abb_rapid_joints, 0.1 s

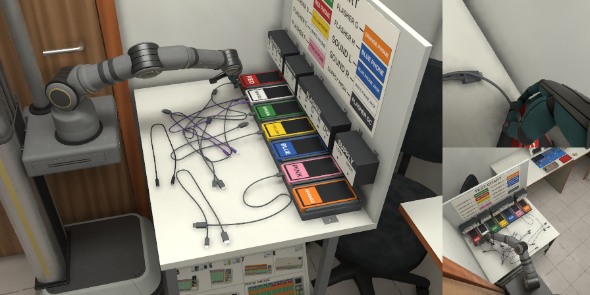R joints 22 63 49 71 -1 35 -91, 618 173 826, 31 6 -95, 10 99 10, 3, tips 17 29 90, 15 52 92, 5 38 52. Torso joints 485. Base. Camera 255 -1233 1760, 16 74 -65, 98 -22 -1
MoveAbsJ [22.0,63.3,48.8,71.0,-1.4,35.3,-91.5], vmax, fine, tool0;
g_MoveTo 3.1;
Set_thumb [17.4,29.4,89.5];
Set_index [15.2,52.2,91.9];
Set_middle [5.4,38.1,52.1];
Set_torso [485.5];
Set_base [0.0,0.0,0.0];

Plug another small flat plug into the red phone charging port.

MoveAbsJ [23.3,62.1,49.3,74.4,-1.2,33.7,-91.5], vmax, fine, tool0;
g_MoveTo 7.3;
Set_thumb [17.4,26.4,89.5];
Set_index [15.2,55.1,91.4];
Set_middle [5.4,38.1,52.0];
Set_base [-0.1,0.2,0.0];
